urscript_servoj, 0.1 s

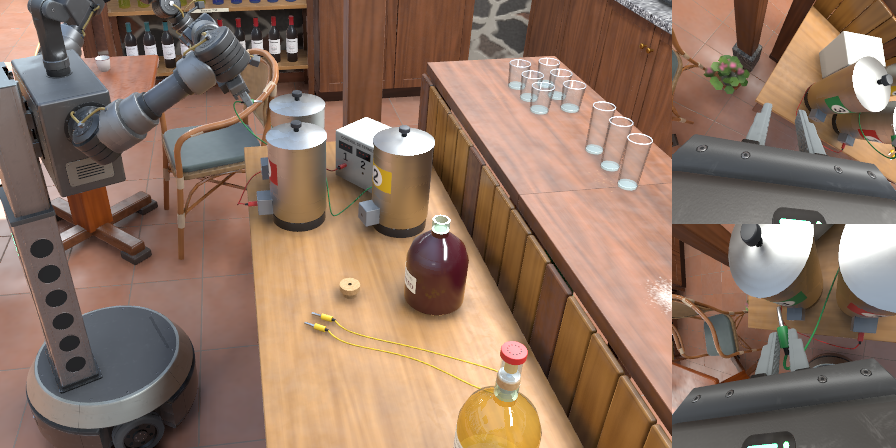R joints 127 26 -102 119 -67 1 16, 537 -109 337, 48 22 -85, -11 -95 -30, 14. L joints 127 43 -99 117 -69 0 -14, 569 217 371, 57 -24 -79, -10 -97 22, 34. Torso joints 672. Base. Camera -232 -1874 1180, 43 71 -56, 85 -52 0
servoj([2.2118, 0.4601, -1.7733, 2.0716, -1.1682, 0.0217, 0.2841]) # right
rq_move(224) # right
servoj([2.2084, 0.7526, -1.7316, 2.0477, -1.2021, 0.0052, -0.2392]) # left
rq_move(176) # left
set_torso([0.672])
set_base([0.000, 0.000, 0.0000])

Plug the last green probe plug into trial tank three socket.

servoj([2.1520, 0.4915, -1.8196, 2.1372, -1.1888, -0.0925, 0.3840]) # right
rq_move(255) # right
servoj([2.2079, 0.7531, -1.7318, 2.0468, -1.2017, 0.0054, -0.2405]) # left
set_base([0.000, 0.000, -0.0007])
